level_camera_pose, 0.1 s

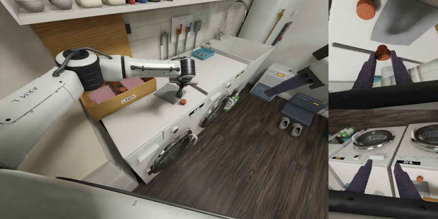R 371 223 284, 9 86 50, -89 29 -34, 52. L 104 384 528, 11 72 68, -99 0 16, 34. Base. Camera 483, 0 76 65, 100 0 0
R593556321509586550411529466052 L526596382511572568401500516034 B500500500

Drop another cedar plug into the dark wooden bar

L514591385507572569400500510028
